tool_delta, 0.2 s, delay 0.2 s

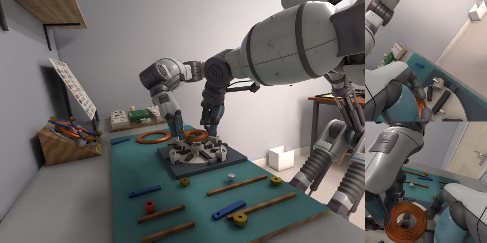R -23 225 663, 24 97 2, 9 0 -100, 14, tips 20 34 133, 26 83 135, 9 54 85. L 68 225 675, -24 97 -2, 8 0 -100, 10, tips 26 -37 132, 26 -79 134, 9 -54 82. Base. Camera 313, -2 25 97, 100 9 0

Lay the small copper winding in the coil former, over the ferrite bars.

R500502519493503498499t504500500i500499499m500500500 L503503516493503501503t498501500i499498501m500500505 B500500500
